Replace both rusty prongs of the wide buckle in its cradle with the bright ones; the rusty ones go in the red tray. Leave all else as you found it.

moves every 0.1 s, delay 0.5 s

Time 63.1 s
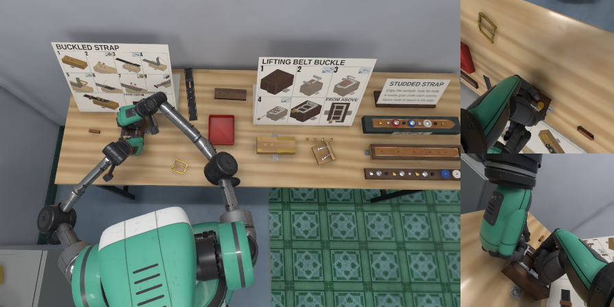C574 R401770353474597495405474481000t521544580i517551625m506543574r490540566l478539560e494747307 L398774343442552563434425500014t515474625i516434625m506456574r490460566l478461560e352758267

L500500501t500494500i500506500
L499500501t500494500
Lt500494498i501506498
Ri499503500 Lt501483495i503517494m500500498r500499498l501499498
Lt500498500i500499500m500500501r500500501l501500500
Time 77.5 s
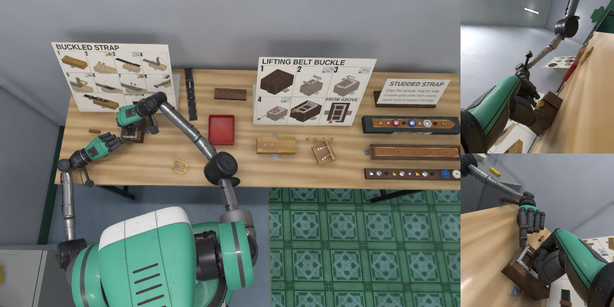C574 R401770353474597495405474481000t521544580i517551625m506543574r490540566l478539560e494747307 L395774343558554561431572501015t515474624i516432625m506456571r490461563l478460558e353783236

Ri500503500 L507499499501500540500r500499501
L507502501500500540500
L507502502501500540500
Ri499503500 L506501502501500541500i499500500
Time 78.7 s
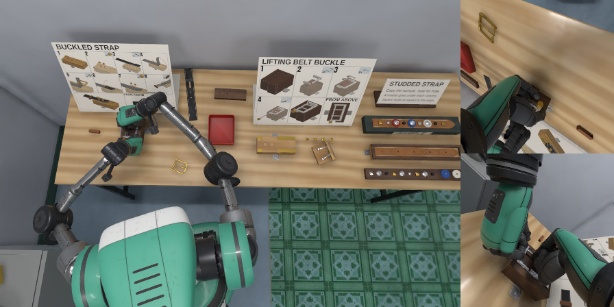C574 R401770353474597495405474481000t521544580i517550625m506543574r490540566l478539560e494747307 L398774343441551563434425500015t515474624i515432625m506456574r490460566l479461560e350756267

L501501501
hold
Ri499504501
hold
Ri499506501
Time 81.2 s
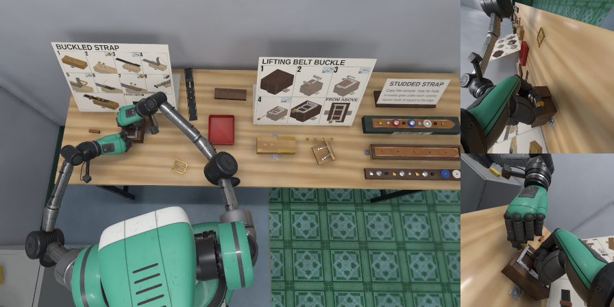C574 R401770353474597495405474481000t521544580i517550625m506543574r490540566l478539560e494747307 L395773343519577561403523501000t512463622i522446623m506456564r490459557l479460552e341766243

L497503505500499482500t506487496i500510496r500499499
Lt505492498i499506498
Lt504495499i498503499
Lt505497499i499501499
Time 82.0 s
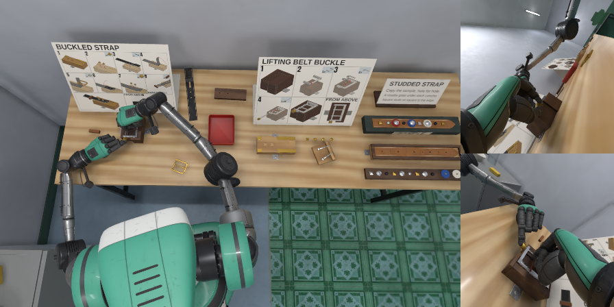C574 R401770353474597496405474481000t521544580i517550625m506543574r490540566l478539560e494747307 L395774342563549560437578502000t511464623i518445624m506455563r490457556l478458551e354784236

Ri499503500 Lt500507501i497486502
L500500505i497485502m500500502r500500504l501501504
Li496485502m500500502
Li496484502m500500502r500500501
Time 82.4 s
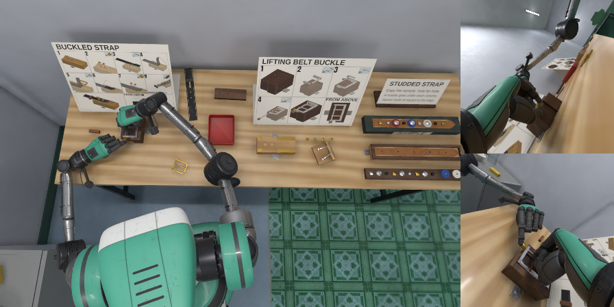C574 R401770353474597496405474481000t521544580i517551625m506543574r490540566l478539560e494747307 L395774342563549560437578502003t515467624i517444624m506455566r490459559l478460553e354784236

Ri499504501 L503500502500500509500i499499501m500500502
L503497499500500524500i501505500m500500502
Ri499503500 L504495497500500536500
Ri500502500 L505496497501500541500m500500502
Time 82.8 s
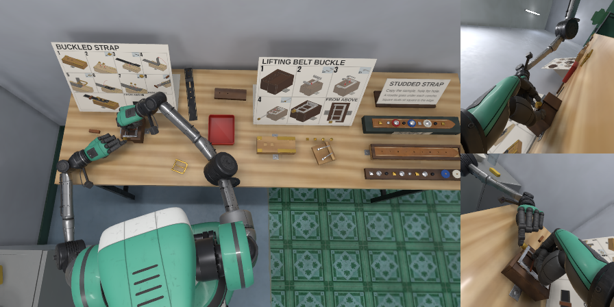C574 R401770353474597496405474481000t521544580i517550625m506543574r490540566l478539560e494747307 L394774343562549561437578502016t515474625i515431625m507456570r490460565l479461559e354784236

L507497498501500541500i500502500
L507497499501500541500
Ri499503501 L507498500501500541500
Ri499504501 L506501500500500541500
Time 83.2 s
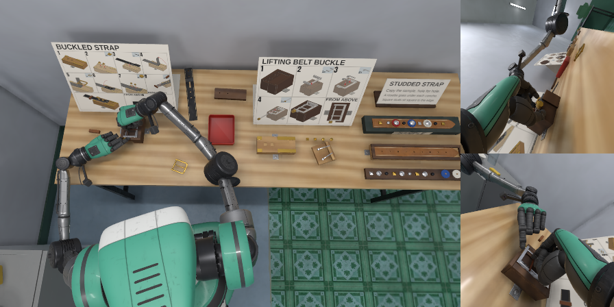C574 R401770353474597495405474481000t521544580i517550625m506543574r490540566l478539560e494747307 L395774343541568561414551502016t515474625i515431626m507456573r490460566l479461559e347777237

Ri499503500 L506504502500499541500
Ri500501500 L507503503501500540500
L507502502501500540500
Ri499503500 L506503502501500541500
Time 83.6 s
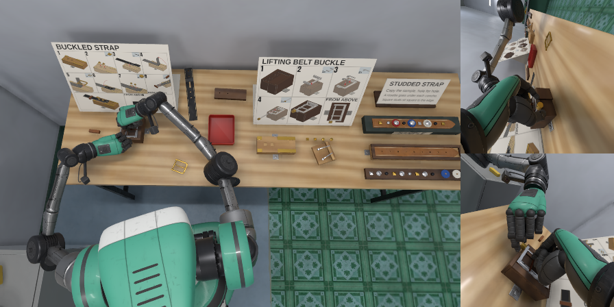C574 R401770353474597496405474481000t521544580i517550625m506543574r490540566l478539560e494747307 L396773342503578562400502502015t515474625i515432626m507456574r490460566l479461559e340763245

Ri499504501 L506502501501500532500i500499500
L504500500500500517500
L501500500
L499500500500500500500
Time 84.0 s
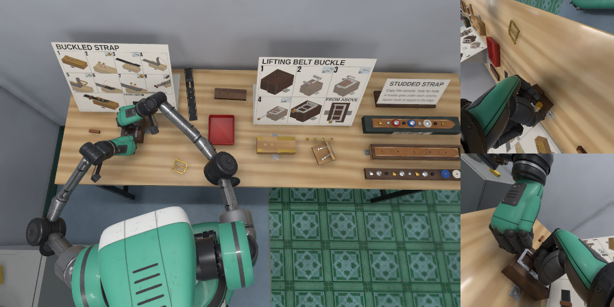C574 R401770353474597495405474481000t521544580i517549625m506543574r490540566l478539560e494747307 L397774342459567562415447501015t515474625i515433626m507456574r490460566l479461559e345757260

hold
Ri499503500
L500501501t500494500i500506500
L500501502
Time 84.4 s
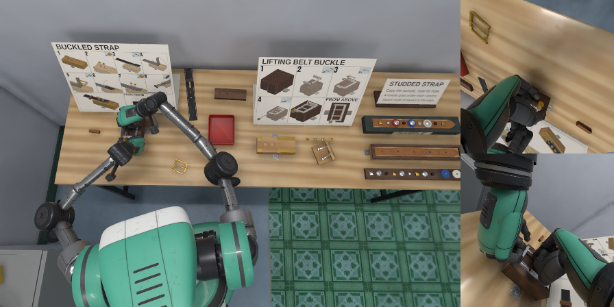C574 R401770353474597495405474481000t521544580i517550625m506543574r490540566l478539560e494747307 L398774343441551562435424501015t515474625i515432626m507456574r490460566l479461559e351755268

Ri500502500 L500501502t500494500i500506500
Lt500494498i501507498
Lt501484495i503517494m500500497r500499498l500499498
Ri499503500 Lt500499500i500501500m499500500r500499500l500500501
L499499500499500491500t500495499i500504499l500500501
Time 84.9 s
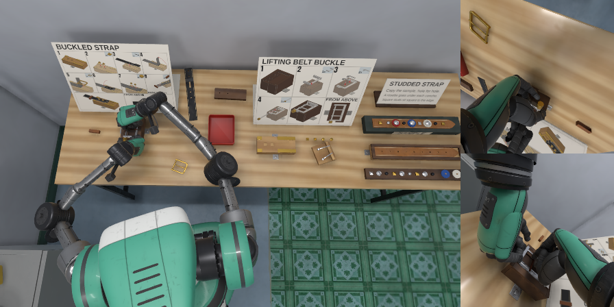C574 R401770353474597495405474481000t521544580i517550625m506543574r490540566l478539560e494747307 L397774343441551562434425500011t515471625i515435626m507456574r490460566l479461559e351755267

L497498500499500476500t501487496i502513496m500501498r500500498l500500499
Ri499504500 L495497500499500464500t502481493i503517493m500500497l501500497
L493497500499500460500t502486495i502512495m500500497r500500497
L493498500499500459500t502490497i501509497m500500497r500500497l501499497
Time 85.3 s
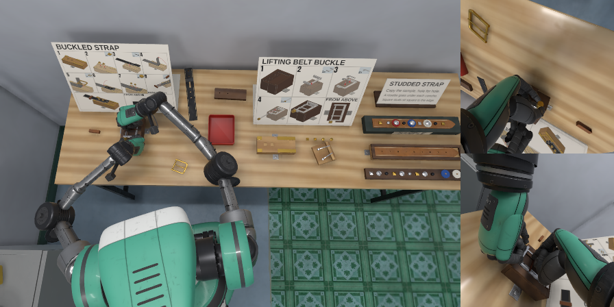C574 R401770353474597495405474481000t521544580i517549625m506543574r490540566l478539560e494747307 L397774343441552562434425500004t515467624i516441625m506456573r490459565l479461559e351756267

L493499500499500458500t502492498i501508498m500500497r500500497
Ri499504501 L493500500500500458500t502488497i502512496m500500497r500500497l500500498
L492501501500500459500t503488497i502511496m500500497r500500497l500500498
Ri499505501 L492502501499500459500t502492498i501508497m500500497l500500498
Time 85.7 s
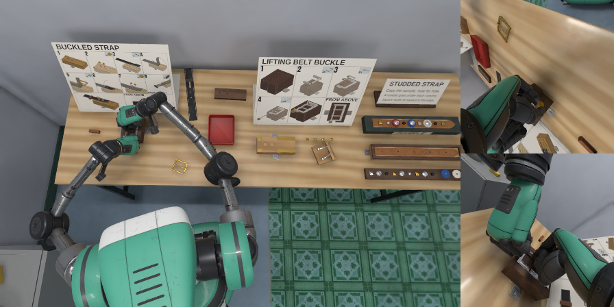C574 R401770353474597495405474481000t521544580i517549625m506543574r490540566l478539560e494747307 L397774343468572562409459501002t514466624i516441625m506456571r490459563l479461557e344759257

L493503501499500459500t502495498i501506498m500500497r500499498l500499498
L493505501499500458500t502497499i501504499
Ri499505501 L494506501500500458500t502498499i501503499m501500500r499499500l500499500
L495505501500499467500t502495499i501506498m500500501
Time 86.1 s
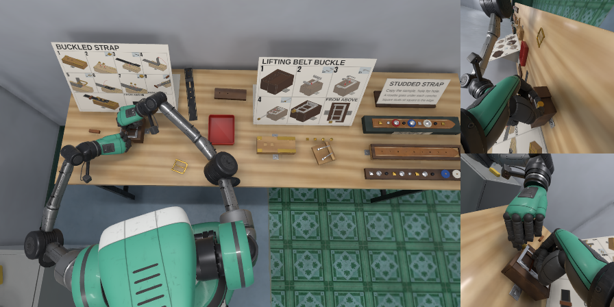C574 R401770353474597495405474481000t521544580i517550625m506543574r490540566l478539560e494747307 L396773343519577561403523502003t515466624i516441625m506456567r490459559l479460554e341765243

L498503501500499483500t502492498i501510497m500499500
L499502500t502488497i502515495r500499499l500500499
Lt501486496i502517494m500500498
Lt501487496i502516494r500499498l500499499
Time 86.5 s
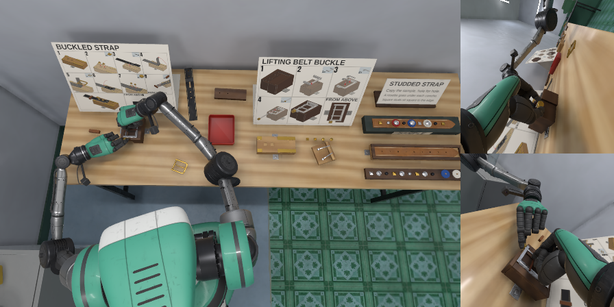C574 R401770353474597495405474481000t521544580i517550625m506543574r490540566l478539560e494747307 L395774343554558561426568502004t515467624i516439625m507456565r490459558l479459552e349779237

Lt502490497i502513496
Lt501495498i501506498
L500500501t501500500i500501500m500500501r500500501l500501501
Ri499504501 Lt500501500i500499500
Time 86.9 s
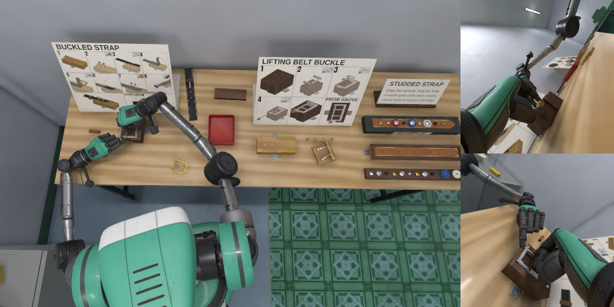C574 R401770353474597495405474481000t521544580i517551625m506543574r490540566l478539560e494747307 L394774343562549561437578501003t515465624i516440625m507455564r490458557l478459552e353784236

Lt500502500i500499500
Lt500502500i500498500
Ri499503500 Lt500503500i500498500
Lt500506500i500495499m500501503r500500502l501501502
Lm500501505r500499504l501501504
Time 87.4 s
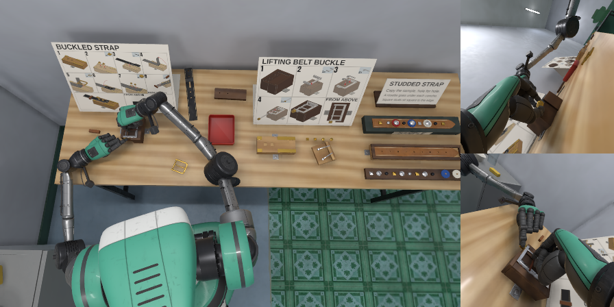C574 R401770353474597495405474481000t521544580i517550625m506543574r490540566l478539560e494747307 L394774343562549561437578501004t515466624i515438626m507456564r490457557l478459552e353783236

Lm500500504r500502506
Ri499503500 Lm500500502r500501503l500500503
L501499499500500509500t500501501m500500502r500500502
L503497498500500524500i500500501r500500502l500500502e475475501
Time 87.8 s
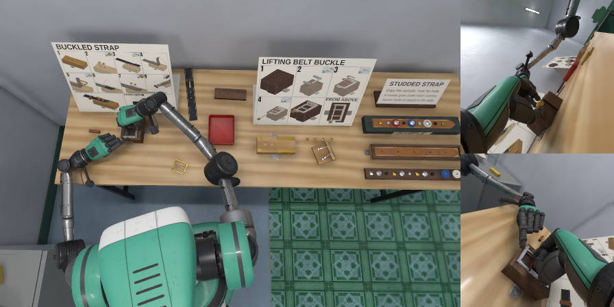C574 R401770353474597495405474481000t521544580i517550625m506543574r490540566l478539560e494747307 L394774343562549561437578501008t515469624i515436626m507456564r490457557l478459552e353784236

L505495498500500536500m500500502
L506496498500500540500m499500502
L507497498501500541500m499500502r500501501l501500501
Ri499504500 L507498499501501541500m500500502
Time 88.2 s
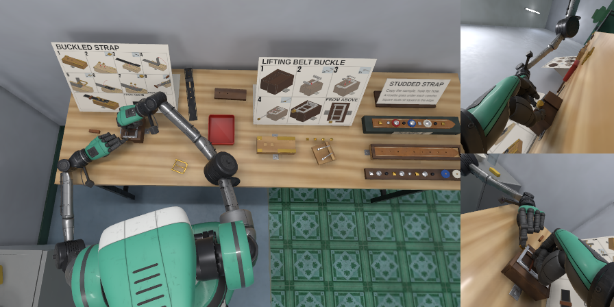C574 R401770353474597495405474481000t521544580i517550625m506543574r490540566l478539560e494747307 L394774343562550561437577501014t515473624i515432625m507456569r490459563l478460557e352783236

L506498499501500541500m500500502r500501501
L506501500500500541500m500500502l500501501
L507502502501500541500
L507501503501500540500
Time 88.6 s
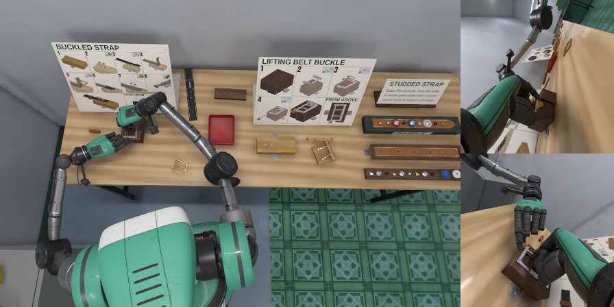C574 R401770353474597495405474481000t521544580i517550625m506543574r490540566l478539560e494747307 L396774342525575561405531501015t515474625i515432626m506457572r490459565l478460559e341767239

Ri499504501 L506502502501500540500
L506503502501500541500i499500500
Ri499506501 L505502501501500533500
Ri499505501
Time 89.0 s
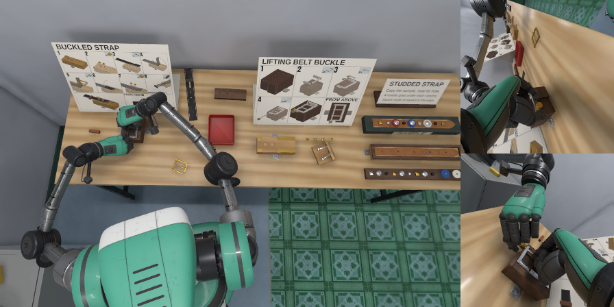C574 R401770353474597495405474481000t521544580i517550625m506543574r490540566l478539560e494747307 L397774342485577562402480502015t515474625i516432626m506457574r490460566l479461560e341759251

L501501500500500504500
hold
hold
hold
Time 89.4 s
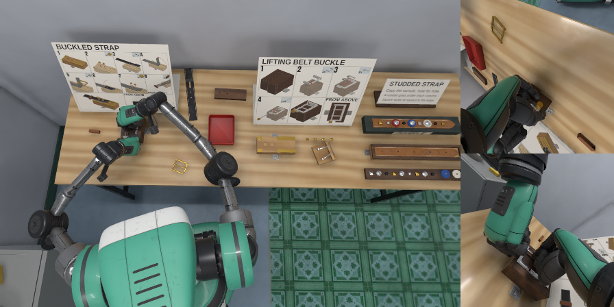C574 R401770353474597495405474481000t521544580i517551625m506543574r490540566l478539560e494747307 L398774343444554563432427501014t515474625i515432626m506457574r490460566l478461560e349755266

L500500501t500494500i500506500
hold
L500500502t500496500
Lt501488496i502512496m500500499r500500499l501500499
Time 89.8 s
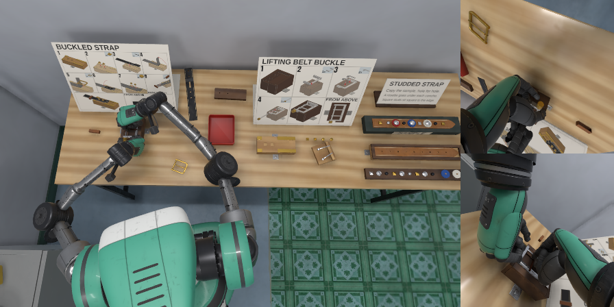C574 R401770353474597495405474481000t521544580i517550625m506543574r490540566l478539560e494747307 L398774343441551563434425500014t515474625i515432626m506457574r490460566l478461560e350755267

Lt502477492i504522492m500500497r500500497l501500497
L499500500500500498500t500499500i500501500m500499500r500500501l501500500
L498499500499500484500t501492498i501507498m500499500r500499500l500499500
L495498500499500469500t501484494i502515494m500500497r500499498l500499498
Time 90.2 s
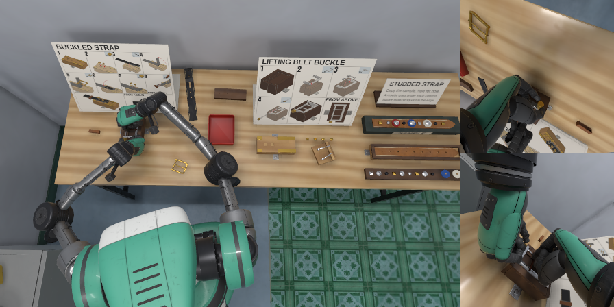C574 R401770353474597495405474481000t521544580i517550625m506543574r490540566l478539560e494747307 L398774343442552563434425501006t515469625i515438626m506457574r490460566l478461560e350755267

L493497500499500460500t502483494m500500497r500500497
L492498500499500459500t502487496i502510496m500500497r500500497
L493498500499500459500t503489497i502510497m500500497r500500497l501499498
Ri499504501 L492499500499500459500t503490497i502509497m500500497l501499498
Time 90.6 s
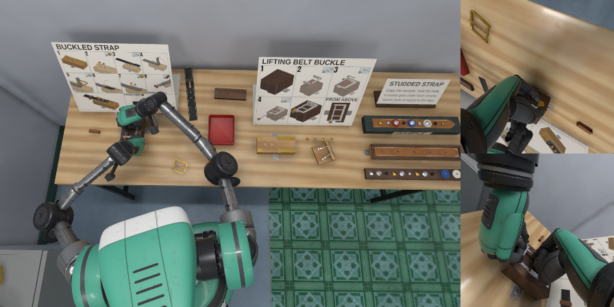C574 R401770353474597495405474481000t521544580i517551625m506543574r490540566l478539560e494747307 L398774343446556563428430501004t515468624i516441625m506456573r490460565l479461559e349755265

L492500500499500458500t503488496i502511496m500500497r500500497l500500498
L492502500499500458500t503490497i501510497m500500497l500500498
Ri499502500 L493503500499500458500m500500497r500499497l500500498
Ri500502500 L493504500499500459500m500500497l500499498
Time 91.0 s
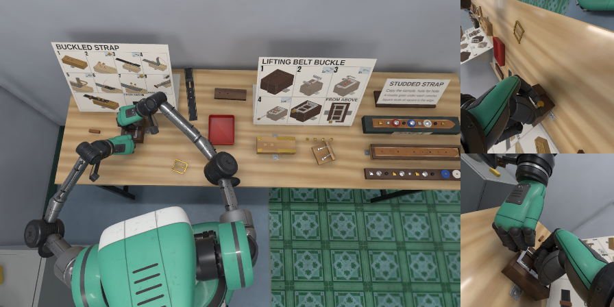C574 R401770353474597495405474481000t521544580i517551625m506543574r490540566l478539560e494747307 L397773343485577562402479501003t514466624i516441625m506456569r490459561l479460556e341759251

L493505501499500459500t503492498i501509497m500499498
L494505501500499461500t503494499i501507498m500499498r499499499l500499499
L496504500500499475500t503496499i501506498
L498503500500500490500t502497499i501505498m500500501
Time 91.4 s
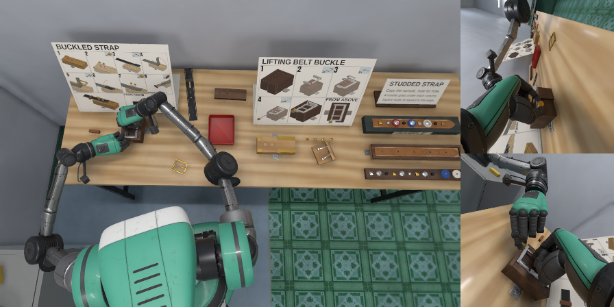C574 R401770353474597495405474481000t521544580i517551625m506543574r490540566l478539560e494747307 L396773343530573561407537502003t514466624i516440625m506456565r490459558l479459553e341768239

Lt502499500i501504499m500501503r500500501l501501501
Ri499504501 Lm500501504r500500502l501501502
Lt501497499i500506498m500500502
Lt500499499i500502499m500499499r500500499l500499500
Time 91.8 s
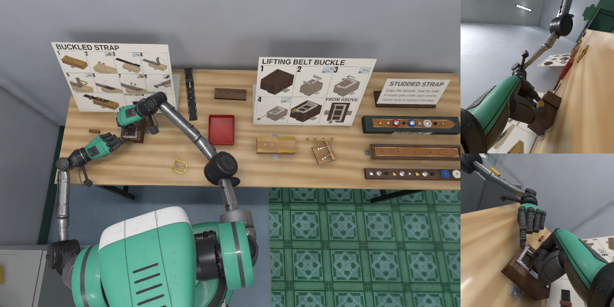C574 R401770353474597495405474481000t521544580i517550625m506543574r490540566l478539560e494747307 L394774343562550561437577501004t515466624i516439625m507455563r490458557l478458551e351782236

Ri499503500 L500500500t499500500i500499500m500500498l500500499
Lt500501500i500499500m500500498l500500499
Lt500502500i500498500l500500499
Lt500503500i500498500
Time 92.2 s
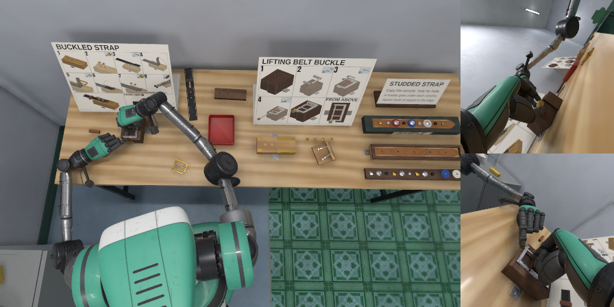C574 R401770353474597495405474481000t521544580i517550625m506543574r490540566l478539560e494747307 L394774343562549561437578501004t516466624i516439626m507456566r490458558l479459553e352782236

Ri499502500 Lt500506500i500496500m500500501r500500501l500500501
Ri499503500 Lm500500502r500500503
Lm500501507r500501504l501502505
Ri499503500 Lt500502501m500500505l500501504
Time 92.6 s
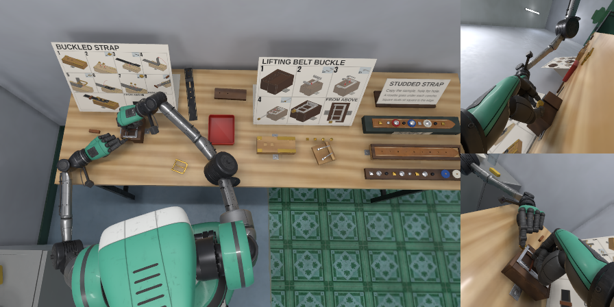C574 R401770353474597495405474481000t521544580i517550625m506543574r490540566l478539560e494747307 L394774343562549561437578501006t515467624i515437626m507455564r490458557l478459552e352782236

L501500501500500503500m500499504r500501505l500500503
L502498500500500516500m500500502r500500505l500500502
L504496498500500531500m499500502r500500504
Ri499504500 L506495497501500539500m499500502l500500501e468459505
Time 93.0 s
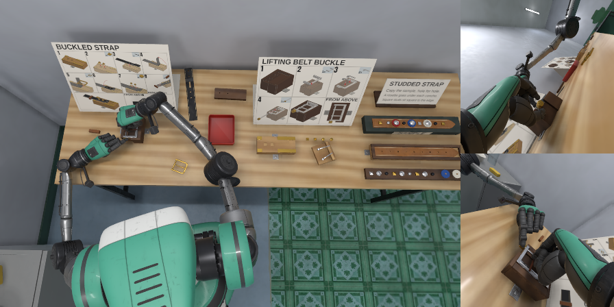C574 R401770353474597495405474481000t521544580i517550625m506543574r490540566l478539560e494747307 L394774343562549561437578501013t515473624i515433626m507456567r490459560l478459554e352782236

L507496498501500541500m500500502l501500501
L506497499501500541500
L506498499501500541500m500500502
L507499499500500540500l500501501
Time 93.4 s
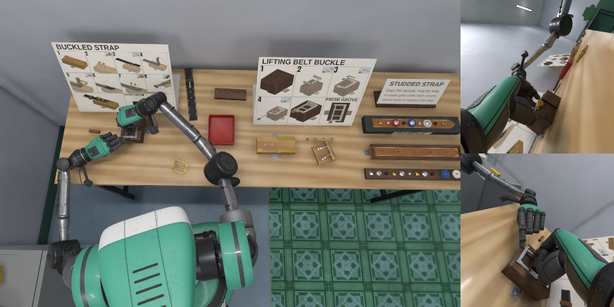C574 R401770353474597495405474481000t521544580i517550625m506543574r490540566l478539560e494747307 L395774343550562561422562501015t515474625i516432626m506456571r490460565l478460558e347777236

L507502501500500540500m500501501
L507501502501500541500
Ri499504500 L506502502501500541500
L506502502501500541500
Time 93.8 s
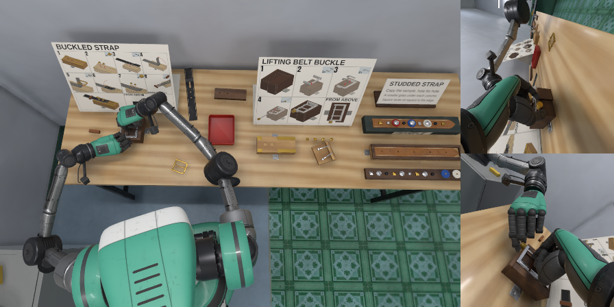C574 R401770353474597496405474481000t521544580i517550625m506543574r490540566l478539560e494747307 L396773342502579562400501502015t515474625i515432626m506456574r490460566l479460559e339761243

Ri499504501 L506503501501500538500
L505502501501500525500
Ri499505501 L502501500
hold
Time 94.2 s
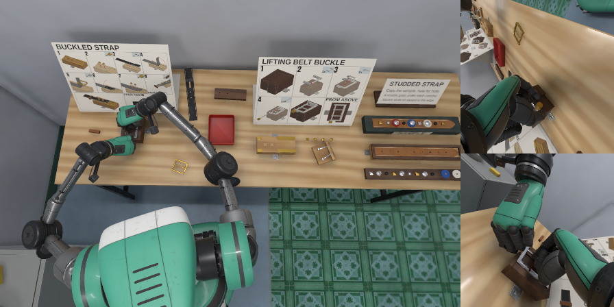C574 R401770353474597495405474481000t521544580i517550625m506543574r490540566l478539560e494747307 L397774342464570562412453502014t515474625i516433626m506457574r490460566l478461559e343756257

hold
L500501501t500496500i499503500
L500501502t500493500i500505500
Li500506500
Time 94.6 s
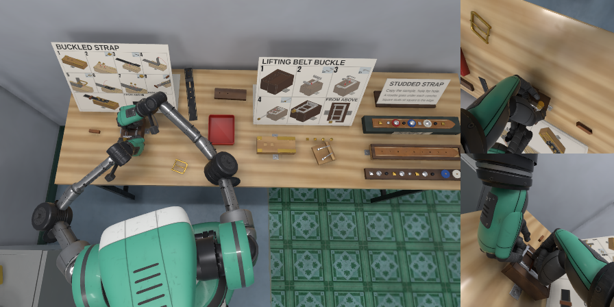C574 R401770353474597495405474481000t521544580i517551625m506543574r490540566l478539560e494747307 L398774343441551563435424500014t515474625i516433626m506457574r490460566l478461559e350754267

Lt501494498i501506498
Lt502482494i503518494m500500498r500500498l501499498
L500500500500500497500t500499499i500501500m500499500r500501500l501500500
L499498500499500484500t500492498i500506499r500500499
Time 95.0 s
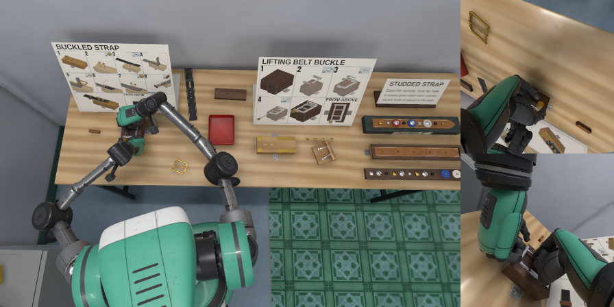C574 R401770353474597495405474481000t521544580i517550625m506543574r490540566l478539560e494747307 L397774343441552563434425501009t515471625i515435626m506457574r490460566l478461559e350754267

L496497500499500469500t502479493i503517493m500500498r500499498l500500499
L493497500499500461500t504470487i505525488m500500497r500500497l500500497
L493498500499500459500t503476491i504520491m500500497r500500497
L493499500499500459500t503481493i503516493m500500497r500500497l501499498
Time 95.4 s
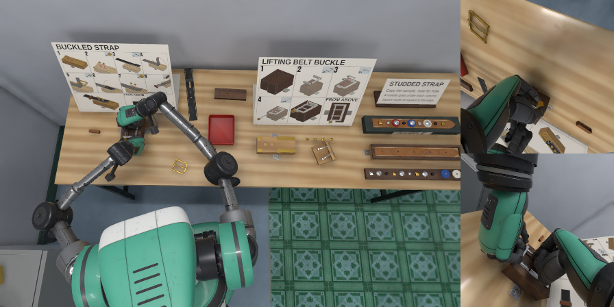C574 R401770353474597495405474481000t521544580i517550625m506543574r490540566l478539560e494747307 L397774343442552563433426501003t515467624i516440625m506457573r490460565l479461558e349754267

L493500500499500459500t502485495i500514495m500500497r500500497l501499498
L493501500499500459500t503488496i497511495m500500497r500500497l500499498
L493502501499500458500t504490497i500509497m500500497l500500498
L493503501499500459500t504492498i501507498m500500497r500499497l500500498
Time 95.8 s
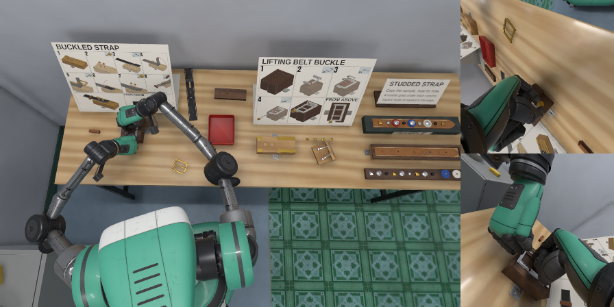C574 R401770353474597495405474481000t521544580i517550625m506543574r490540566l478539560e494747307 L397773343474574562406466501002t515465624i518441625m507456571r490460563l479461556e342757254

L493504501499500459500t504490497i501508497m500500497l500499498
L493505501500500459500i501509497m500500497
L494506501500499461500m500499498r499499499l500499499
L496504501500499475500t503488496i501512496l500499499
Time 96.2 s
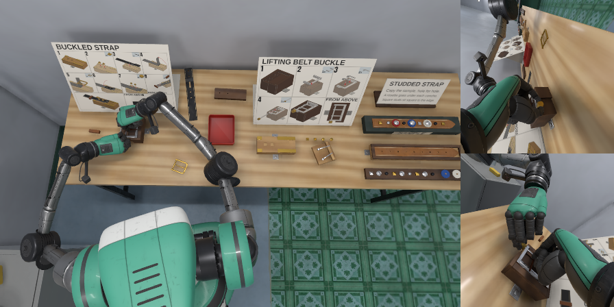C574 R401770353474597495405474481000t521544580i517550625m506543574r490540566l478539560e494747307 L396773343525575561405530501003t514466624i516440625m507456567r490460559l479460553e339764241

Ri499504500 L499503501500500490500t503486495i502514494m500499499r500499499
Lt503485495i502515494r500499499
Lt503484495i503517494r500499499
L500501500499500500500t502486495i502514495
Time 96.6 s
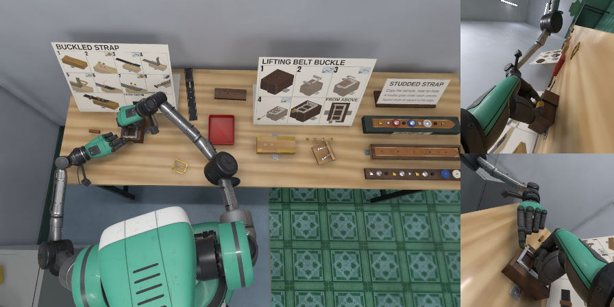C574 R401770353474597495405474481000t521544580i517551625m506543574r490540566l478539560e494747307 L394774343557554561430572501003t515466624i516440625m507456563r490459557l478459552e348779236

Lt501496499i501505499
Lt500501500i500500499r500501500
Ri499503500 Lt500502500i500499500
Lt500502500i500499500
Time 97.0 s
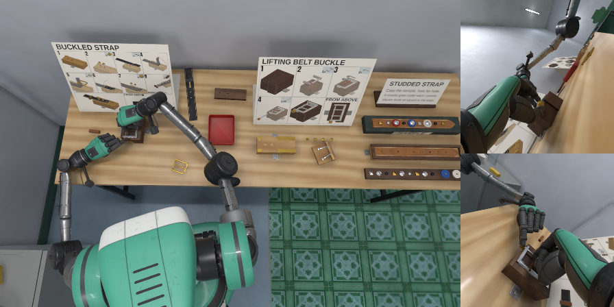C574 R401770353474597495405474481000t521544580i517550625m506543574r490540566l478539560e494747307 L394774343562549561437578501002t515465624i516440625m507455563r490457556l478458551e351782235

Lt501503500i500499500
Lt501504500i500497500
Lt500503500
Lt500503500m500500501r500500501l500500501
Lt500503500i500499500m500501505r500502503l500501501
Ri499504501 L501499500500500503500i500499500m500501506r500501506l501503504
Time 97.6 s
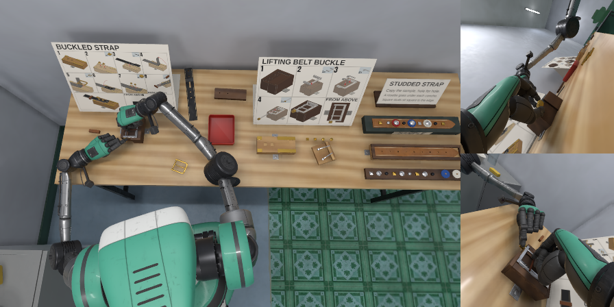C574 R401770353474597495405474481000t521544580i517550625m506543574r490540566l478539560e494747307 L394774343562549561437578501006t515467624i515437625m507455563r490458556l478458551e351781235

L503498499500500516500t500502500i500498500m500501504l501503504
L504496498501500531500m500502504r500500503l501501505e472467502
Ri499503500 L505495498501500539500m500501504r500500502
L506496498500500541500t500501501m500501504r500500502l500500503
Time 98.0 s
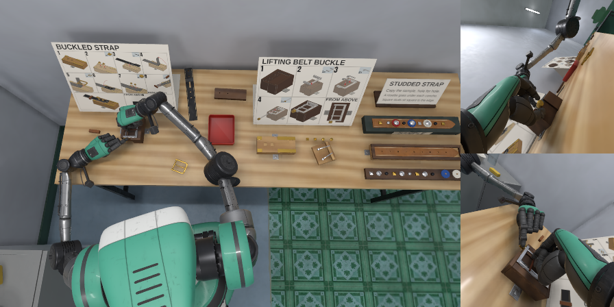C574 R401770353474597495405474481000t521544580i517550625m506543574r490540566l478539560e494747307 L394774343562549561437578501012t516472624i515434625m507455564r490459557l478458552e351781235

L507497499500500541500r500500502
L506498499501500541500m499499502r500500502l500500502
Ri499502500 L506499500501500541500r500500502
L506501501501500541500
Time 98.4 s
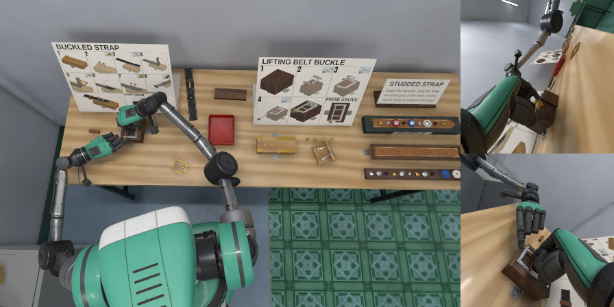C574 R401770353474597495405474481000t521544580i517551625m506543574r490540566l478539560e494747307 L395774342541568561414551501013t515473624i516432625m507457571r490460563l479461557e342771237

L507501502501500540500
L507502501501500540500m500500501
Ri499503500 L506502501501500541500
L506502501501500539500
